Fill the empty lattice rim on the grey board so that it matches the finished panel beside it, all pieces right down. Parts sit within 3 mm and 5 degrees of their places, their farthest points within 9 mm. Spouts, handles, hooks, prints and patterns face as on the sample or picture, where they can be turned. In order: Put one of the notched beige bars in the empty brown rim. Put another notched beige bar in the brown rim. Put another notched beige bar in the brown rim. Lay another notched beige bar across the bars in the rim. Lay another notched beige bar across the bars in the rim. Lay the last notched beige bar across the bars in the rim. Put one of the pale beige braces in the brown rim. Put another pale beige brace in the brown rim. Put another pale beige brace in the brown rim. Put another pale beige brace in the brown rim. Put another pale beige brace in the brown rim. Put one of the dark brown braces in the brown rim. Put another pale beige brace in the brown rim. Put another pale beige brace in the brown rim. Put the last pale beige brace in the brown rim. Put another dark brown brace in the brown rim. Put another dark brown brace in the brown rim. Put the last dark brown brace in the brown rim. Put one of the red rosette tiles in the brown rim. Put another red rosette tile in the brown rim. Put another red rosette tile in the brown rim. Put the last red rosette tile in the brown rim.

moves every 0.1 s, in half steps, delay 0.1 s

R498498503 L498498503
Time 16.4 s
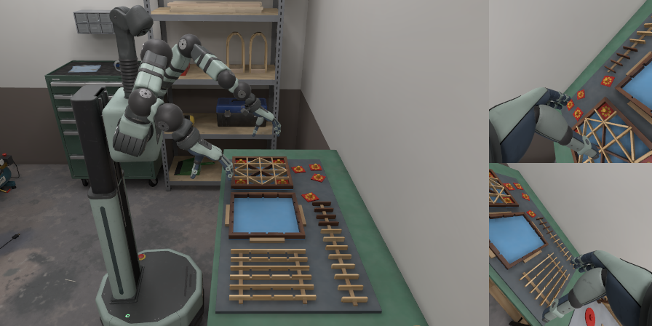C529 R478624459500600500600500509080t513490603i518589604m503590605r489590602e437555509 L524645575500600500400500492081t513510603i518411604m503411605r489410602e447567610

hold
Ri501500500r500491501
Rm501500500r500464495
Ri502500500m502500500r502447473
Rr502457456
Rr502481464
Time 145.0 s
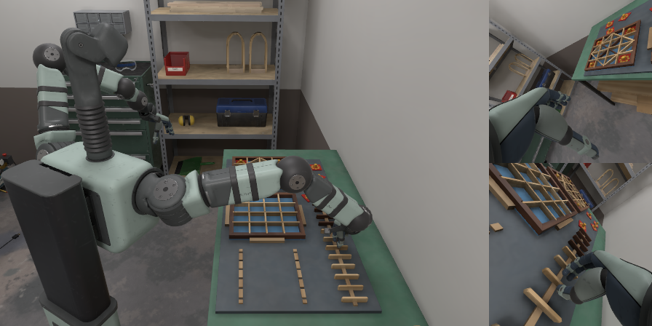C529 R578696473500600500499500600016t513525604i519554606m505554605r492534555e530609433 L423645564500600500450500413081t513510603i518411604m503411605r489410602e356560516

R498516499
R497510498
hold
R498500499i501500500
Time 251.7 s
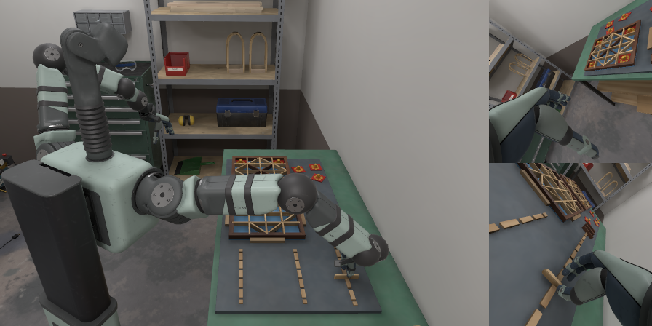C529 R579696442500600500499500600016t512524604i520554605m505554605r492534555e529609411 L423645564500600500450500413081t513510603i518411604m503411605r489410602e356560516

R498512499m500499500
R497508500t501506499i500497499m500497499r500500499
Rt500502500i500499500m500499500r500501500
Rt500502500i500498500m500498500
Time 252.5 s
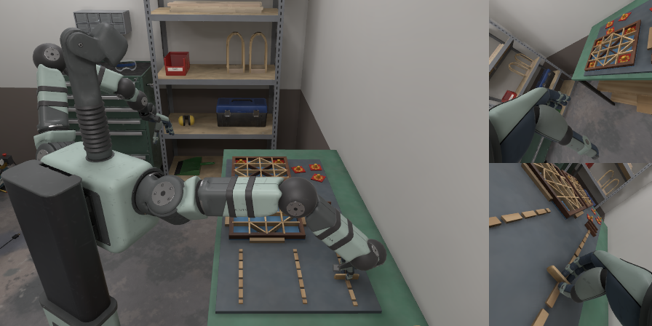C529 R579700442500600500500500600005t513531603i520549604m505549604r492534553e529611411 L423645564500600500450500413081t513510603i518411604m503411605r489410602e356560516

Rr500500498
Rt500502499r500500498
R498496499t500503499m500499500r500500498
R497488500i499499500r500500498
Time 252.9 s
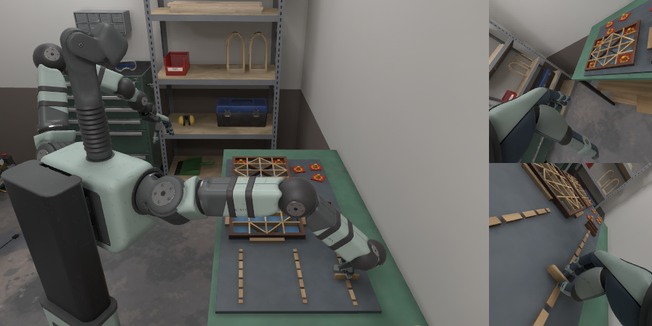C529 R579700442500600500500500600004t513531603i520548604m505548604r492534551e529611411 L423645564500600500450500413081t513510603i518411604m503411605r489410602e356560516

R497478500r500501498
R496470499i500498500
R492466504r500501499
R474460523502506501500m500498500
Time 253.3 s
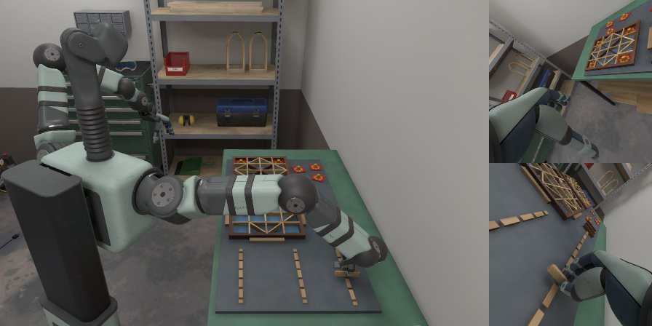C529 R579696442500600500500500600003t513532603i519548605m505548604r492535549e529608412 L423645564500600500450500413081t513510603i518411604m503411605r489410602e356560516

R455458541502512501500m500498499
R432468556502518501500e478420544
R419482566502522501500
R413492571503524502500
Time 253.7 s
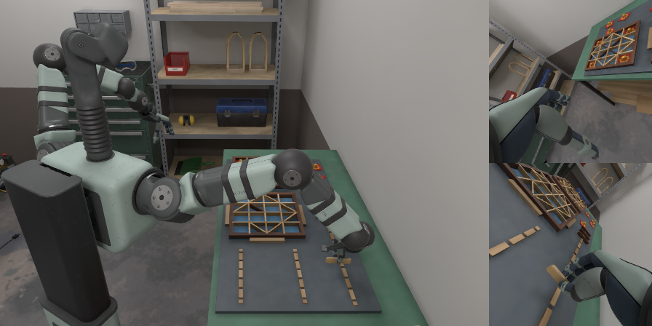C529 R568689452500600501510499599003t513532603i520548605m505547604r492535548e524590421 L423645564500600500450500413081t513510603i518411604m503411605r489410602e356560516

R413498571502524504500
R413498571502524504500
R413498574503524502500i499498500
R412496575503524502500
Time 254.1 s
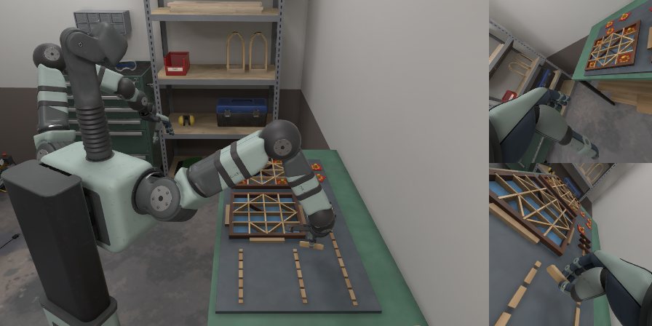C529 R550689467498600503528498596003t513532603i520548605m505547604r492535548e518581432 L423645564500600500450500413081t513510603i518411604m503411605r489410602e356560516

R411496573503524502500
R413496571502524501500i500498499
R413498574502524501500
R413498574503524502500
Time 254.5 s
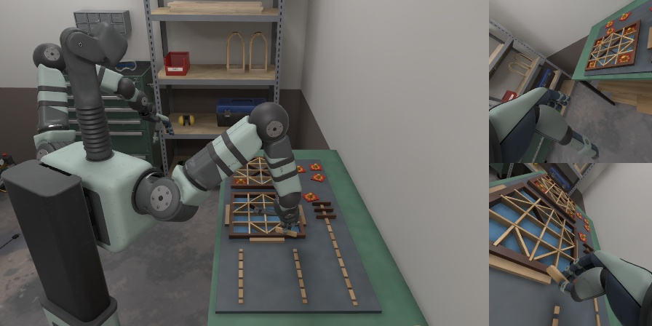C529 R534688481497600505543497590003t513531603i519547605m505547604r492535548e513577441 L423645564500600500450500413081t513510603i518411604m503411605r489410602e356560516

R413496574503522502500
R413496574503524502500
R413498574503524502500m500499500
R419502569503522502500
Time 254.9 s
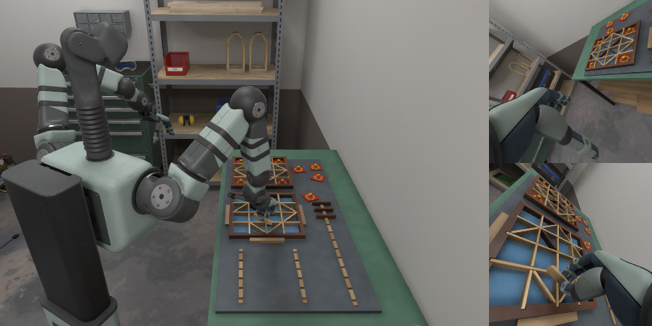C529 R513689498497600507559496580003t513531603i520547605m505547604r492535548e493573467 L423645564500600500450500413081t513510603i518411604m503411605r489410602e356560516

R428508558502520504500
R449512541503516502500
R471516523502510501500m500498499
R488514511
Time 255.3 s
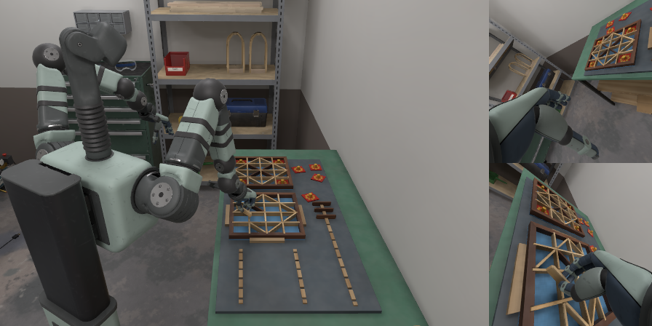C529 R500690509497600508568496573003t513531603i520547605m505548605r492535548e476575479 L422645564500600500450500413081t513510603i518411604m503411605r489410602e356560516

R498510503502502501500e508512506
Re513506500
hold
R500500497
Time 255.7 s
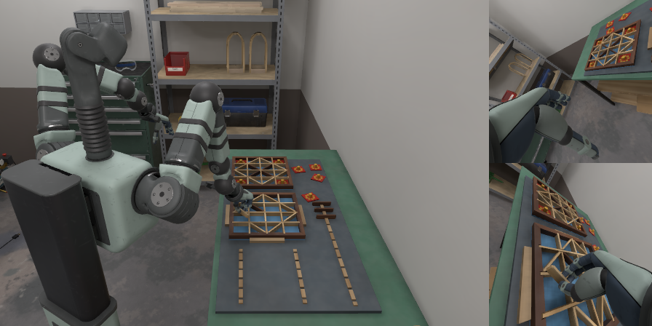C529 R499693511496600509570496571003t513531603i520547605m505547604r492535548e475578481 L422645564500600500450500413081t513510603i518411604m503411605r489410602e356560516

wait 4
R500498497
hold
hold
hold
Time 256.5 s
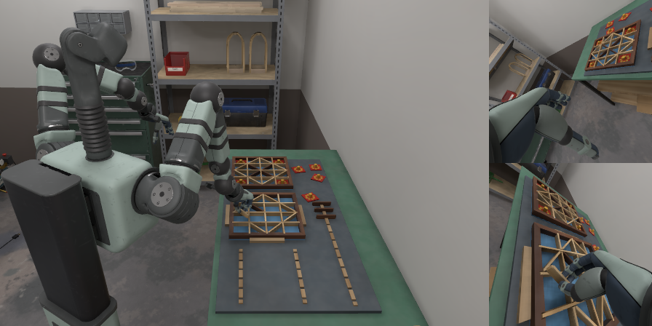C529 R499693511496600509570496571003t513531603i520547605m505547604r492535548e475578481 L422645564500600500450500413081t513510603i518411604m503411605r489410602e356560516

Rm500499500
Ri499498499
R502500497
Rm500498499
hold
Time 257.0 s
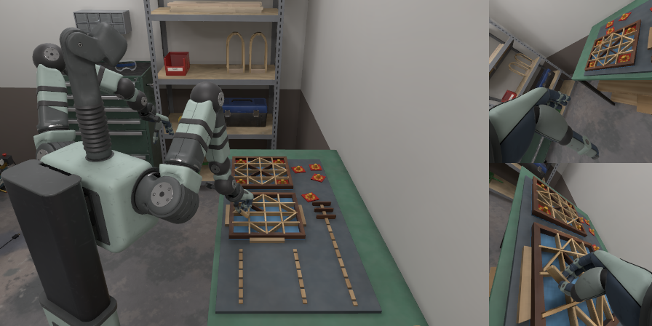C529 R499693511496600509570496571003t513531603i519547604m505548605r492535548e475578481 L422645564500600500450500413081t513510603i518411604m503411605r489410602e356560516

R500500497
Rt500503500
hold
hold
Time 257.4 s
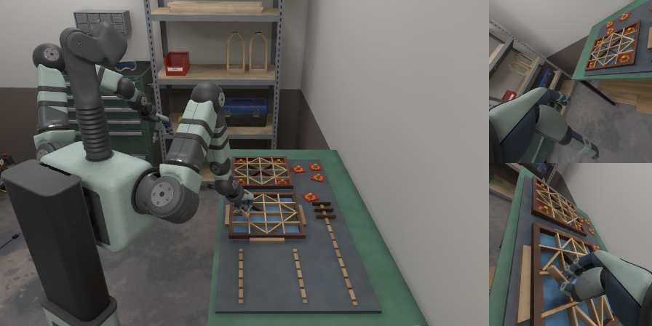C529 R499693511496600509570496571003t513531603i519547604m505547604r492535548e475578481 L422645564500600500450500413081t513510603i518411604m503411605r489410602e356560516

Rt500504499i500498500
hold
hold
R498502493499498502500t500504499i500497499m500498500
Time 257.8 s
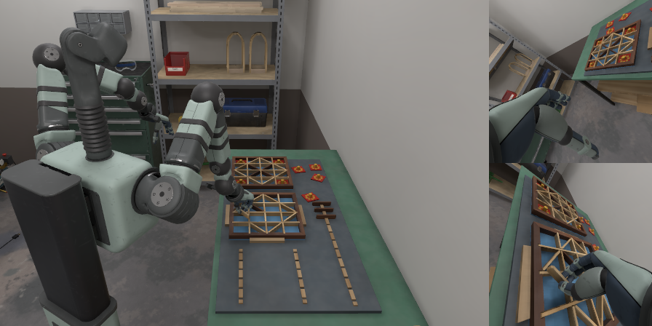C529 R499693510496600509570496571003t513531604i519547605m505547604r492535548e475578481 L422645564500600500450500413081t513510603i518411604m503411605r489410602e356560516

R495506491
R496510492499498502500
R498510496t501505498m500497499
R504508495
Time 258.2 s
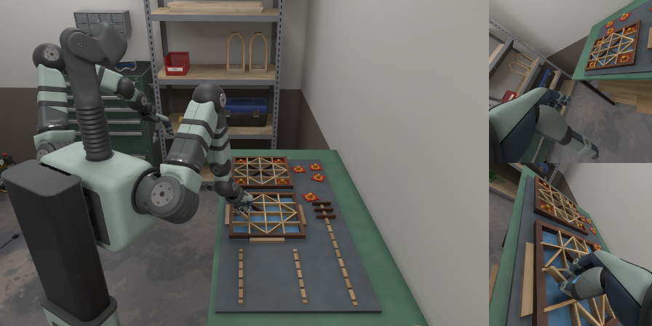C529 R498694509495600508569498572003t513531604i520546605m505547605r492535548e477579482 L422645564500600500450500413081t513510603i518411604m503411605r489410602e356560516

R505504494
R501504496495500493500
R497506500489500488500e473508514
R493508502486500486500e480512515
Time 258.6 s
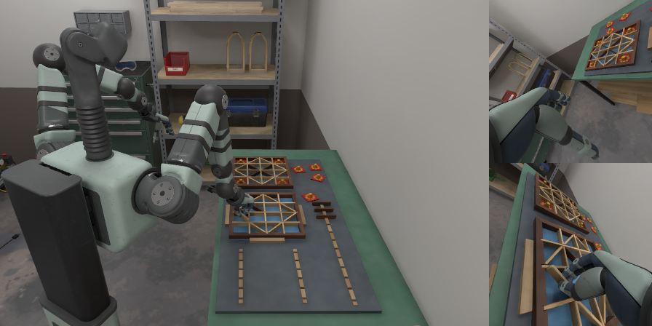C529 R499696509497600506569498572002t514531604i520546605m505546605r492535548e476580483 L422645564500600500450500413081t513510603i518411604m503411605r489410602e356560516

R493510502486500486500e486514514
R496508502e491512511
R497504500497500498500e496508505
Re500504503
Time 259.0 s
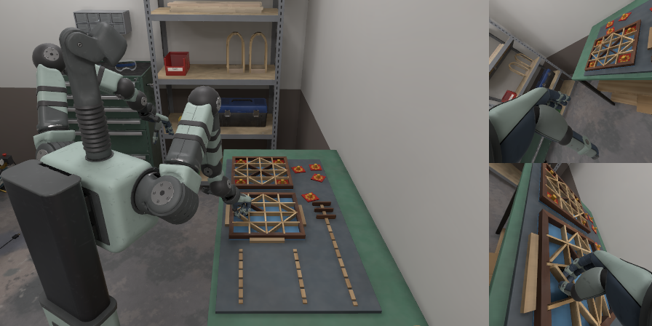C529 R498698509506600497569498573002t513531604i520546605m505546605r492535548e473582485 L422645564500600500450500413081t513510603i518411604m503411605r489410602e356560516

hold
hold
hold
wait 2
R498506499t502510497i499495498m499495497e512508502
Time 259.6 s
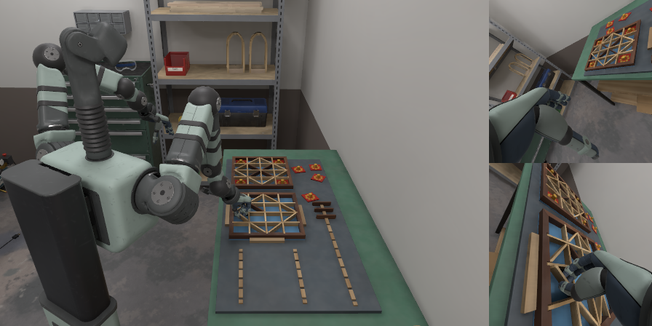C529 R498698509506600497569498573002t513531603i520546605m505546605r492535548e473582485 L422645564500600500450500413081t513510603i518411604m503411605r489410602e356560516

R500512500t502517494i498491497m499492496e522514502
R501516498499500502500t503518493m499491496r500501499e524516502
R501516498i498491496m500492496e523516503
R500512497e516512502
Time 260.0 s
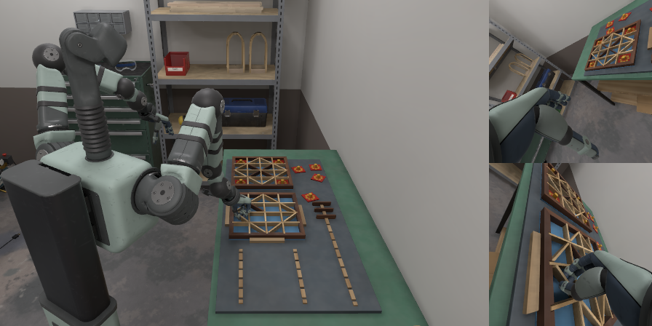C529 R498700509506600497569498573001t513532604i519546605m505546604r492536548e476584485 L422645564500600500450500413081t513510603i518411604m503411605r489410602e356560516

R500510497t503518492r500500499e509510505
Re505508504
hold
R500508497499500502500
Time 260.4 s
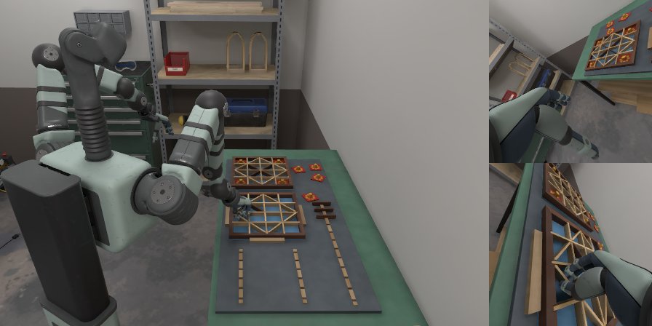C529 R498701509506600497569498573000t513532603i519546604m505545604r492536547e478585486 L422645564500600500450500413081t513510603i518411604m503411605r489410602e356560516

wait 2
R500506497t502513495i499493497m499494497
R500504497t501504498i500498499m500498499
Rt500499500i500501500m500501500
R500502497
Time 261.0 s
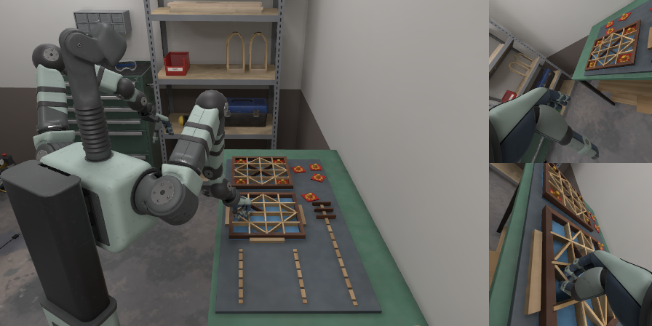C529 R498701510505600496569499573001t513532603i520546604m505545604r492536547e478585485 L422645564500600500450500413081t513510603i518411604m503411605r489410602e356560516

Ri500501500m500501500
R500496497t500499500i500501500m500501500
R500486497t500498500i500503500m500503500
R500476497t500497500i500503500m500503500
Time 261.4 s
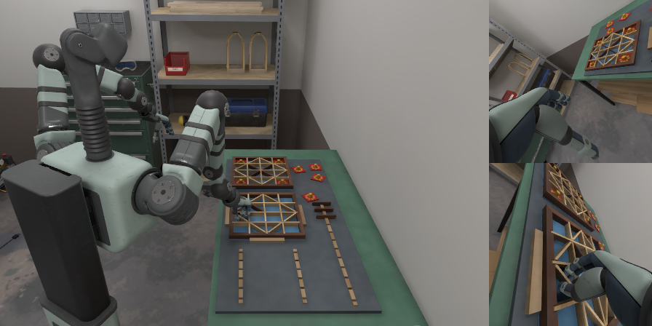C529 R498701509505600496569499573005t513530604i520548605m506548604r492536547e478584485 L422645564500600500450500413081t513510603i518411604m503411605r489410602e356560516

R500466497
R500458497i500502500m500503500r500499503
R498446499t500498501i500502501m500503501r500498505
R498436499i500502501r500498506
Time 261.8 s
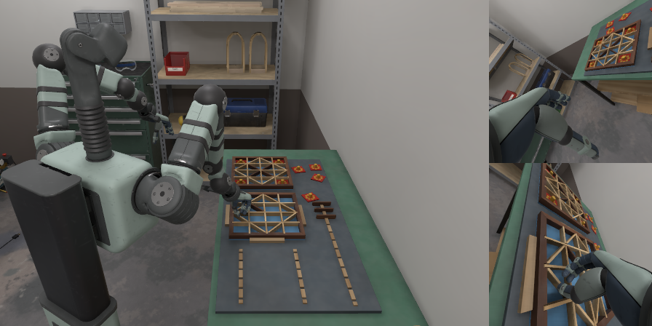C529 R498694509505600496569499573010t513527604i520551604m506551604r492536547e477579481 L422645564500600500450500413081t513510603i518411604m503411605r489410602e356560516

R498444499i500502501m500502501r500499505
R500462497t500499500r500500504
R501478498
R500486500
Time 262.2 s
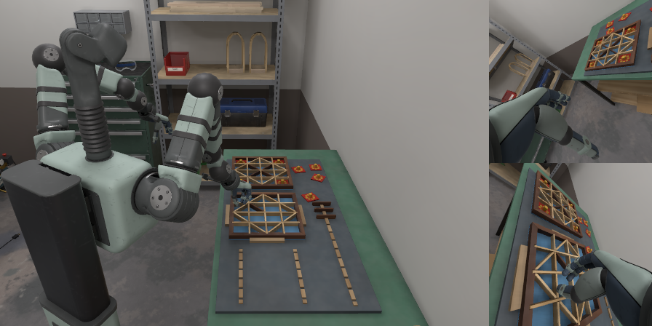C529 R498683509505600496569499573015t513525604i520553606m506553605r492534555e475569472 L422645564500600500450500413081t513510603i518411604m503411605r489410602e356560516

hold
hold
hold
B501501499
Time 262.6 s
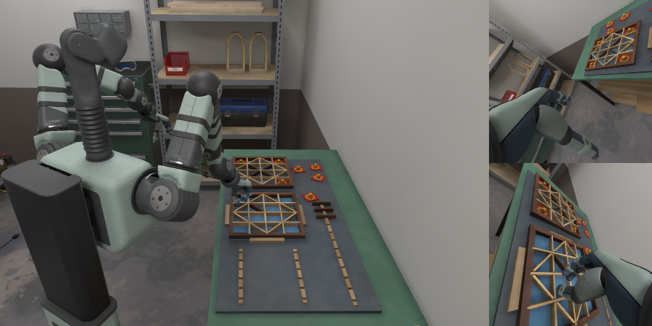C529 R498681509505600496569499573015t513525604i520553606m506554605r492534555e474568472 L422645564500600500450500413081t513510603i518411604m503411605r489410602e356560516

B506505498
B513510495
B520515493
B526520490
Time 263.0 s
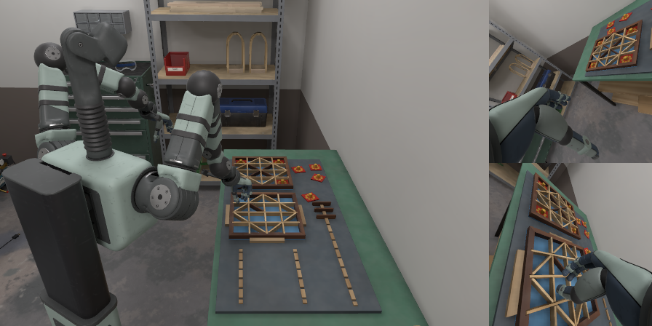C529 R498681512505600496570499572015t513525604i520553606m506554605r492534555e474568474 L423645567500600500449500414081t513510603i518411604m503411605r489410602e356560520

B533525488
B538528486
B542532484
B546535482
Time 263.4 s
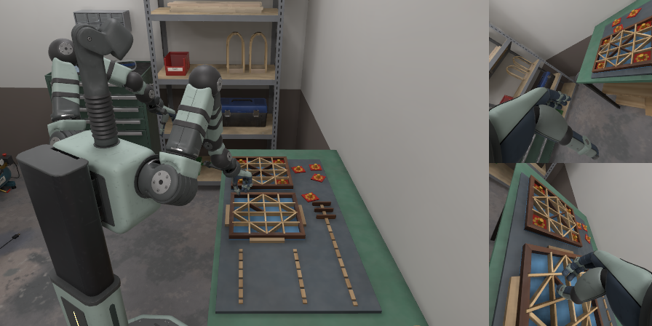C529 R499682527505600496572499569015t513525604i520553606m506554605r492534555e474568489 L426645586500600500446500416081t513510603i518411604m503411605r489410602e357560538

B551538481
B554540480
B556542479
B557542479
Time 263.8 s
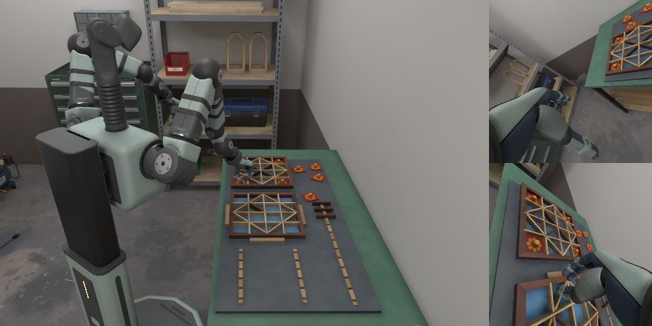C529 R501682549505600495576499565015t513525604i520553606m506554605r492534555e473568511 L431645612500600500441500419081t513510603i518411604m503411605r489410602e360560567

R499498494 B559543478
B556542479
B555541479
B553540480
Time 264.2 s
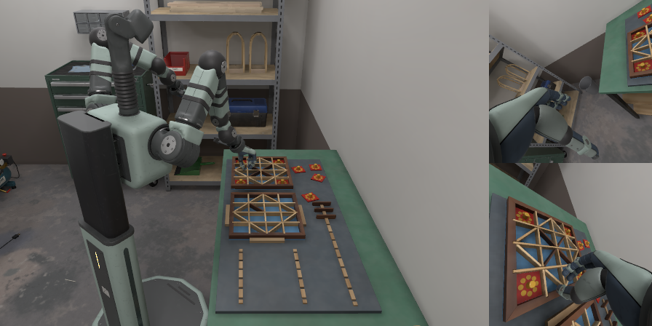C529 R505682573504600495580499560015t513525604i520553606m506554605r492534555e475568537 L439645640500600500436500423081t513510603i518411604m503411605r489410602e365560600

B552538481
B547535483
B543532484
B537529485
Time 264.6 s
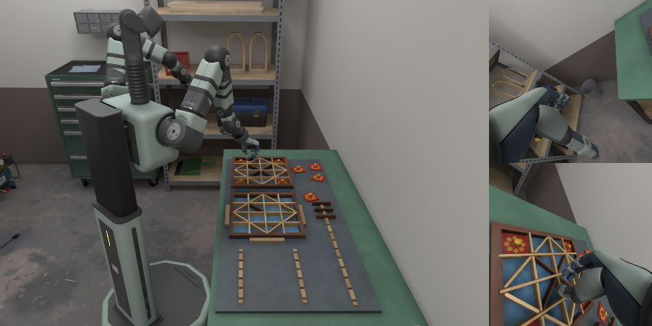C529 R509682594504600495583499555015t513525604i520553606m506554605r492534555e477568560 L447645665500600499432500427081t513510603i518411604m503411605r489410602e371560629

B532524487
B526520490
B520515493
B513510495
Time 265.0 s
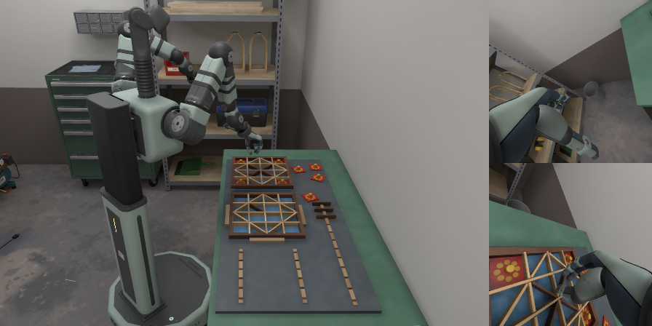C529 R513682606504600495585499552015t513525604i520553606m506554605r492534555e480568574 L453645679500600500429500429081t513510603i518411604m503411605r489410602e376560647

B506505498
hold
hold
hold
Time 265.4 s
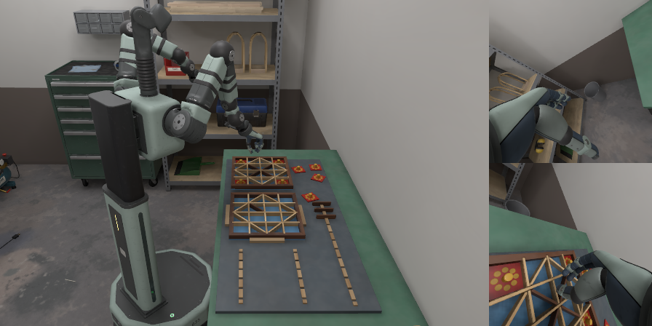C529 R513681608504600495586499552015t513525604i520553606m506554605r492534555e480568578 L454645681500600500429500430081t513510603i518411604m503411605r489410602e378560652

hold
hold
hold
hold
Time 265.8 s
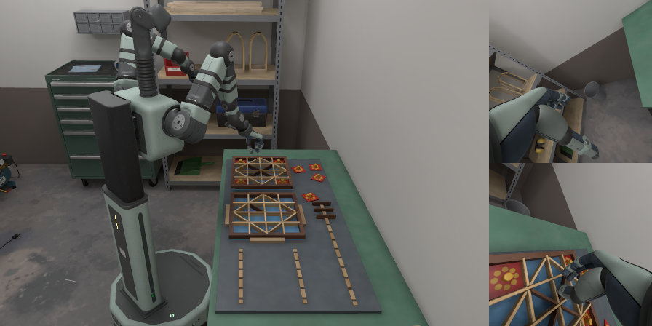C529 R513682608504600495585499552015t513525604i520553606m506554605r492534555e480568578 L454645681500600500429500430081t513510603i518411604m503411605r489410602e378560652

hold
R510500485500496500500i500501500
R524502470500488500500
R544506448502480501500
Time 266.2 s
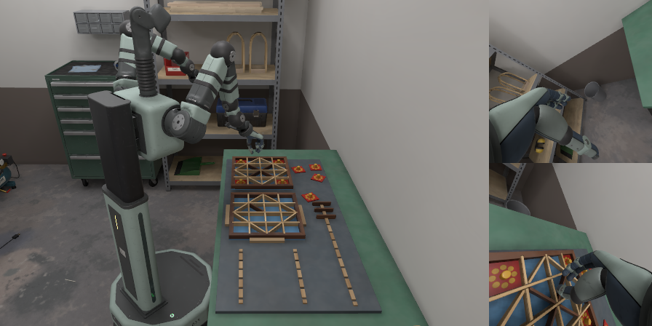C529 R515682607504600495584499554016t513525604i520554606m506554605r492534555e482568577 L454645681500600500429500430081t513510603i518411604m503411605r489410602e378560652

R561508431502474501500
R572510419502470501500
R573510415502466501500
R573510412500464500500
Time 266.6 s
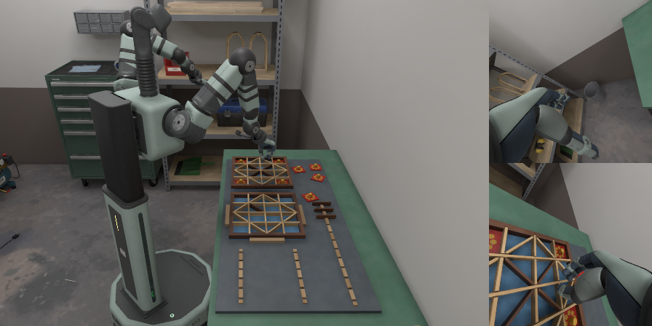C529 R528684593503600496572500569016t513525604i520554606m506554605r492534555e499569556 L455645681500600500429500430081t513510603i518411604m503411605r489410602e378560652

R570508415500464500500
R571508418500464500500
R569508420500466500500
R572510419499466502500
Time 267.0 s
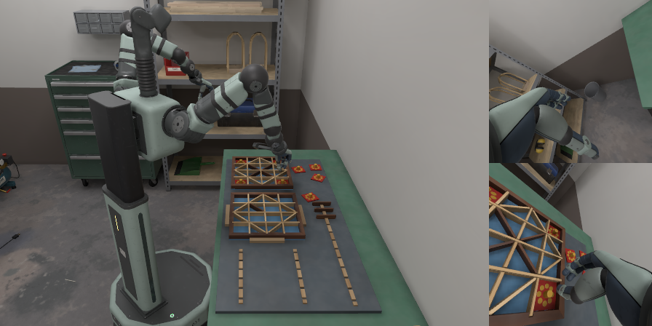C529 R544685575503600498552500585016t513525604i520554606m506554605r492534555e508577528 L454645681500600500429500430081t513510603i518411604m503411605r489410602e378560652

R572510419500466503500
R572508417502466501500
R570508415502466501500
R571508418502466501500
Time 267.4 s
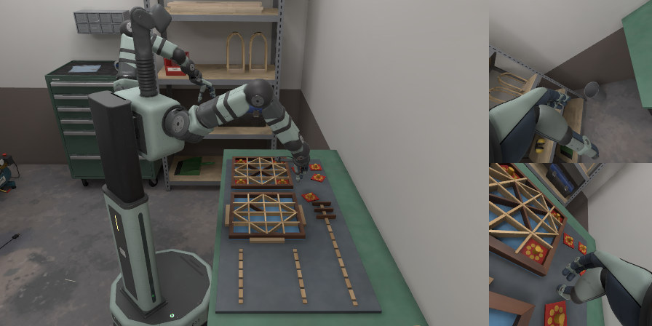C529 R560687558502600500529500596016t513525604i520554606m506554605r492534555e512585518 L455645681500600500429500430081t513510603i518411604m503411605r489410602e378560652

R569510420500468500500
R564512426500470500500
R555516434499474502500
R537518450499482502500
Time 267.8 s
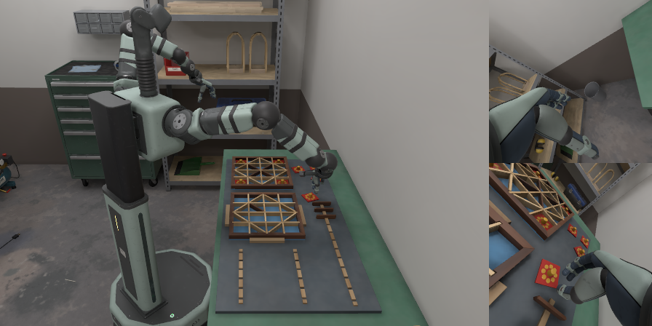C529 R575690542500600501506499600016t513525604i520554606m506554605r492534555e517602512 L455645681500600500429500430081t513510603i518411604m503411605r489410602e378560652

R519516469500490500500
R508512486
R501508496
hold
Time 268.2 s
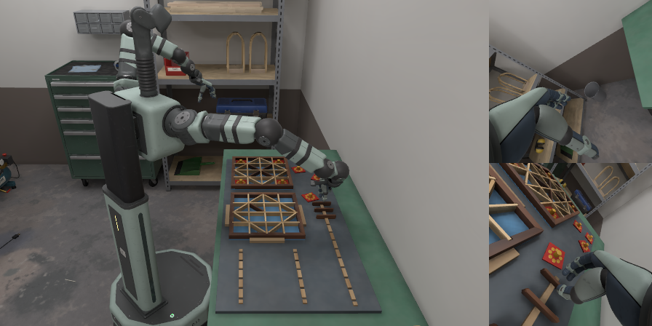C529 R579694537499600501499499600016t513525604i520554606m506554605r492534555e519615509 L455645681500600500429500430081t513510603i518411604m503411605r489410602e378560652

hold
R497498500
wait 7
R495496503
R493494502
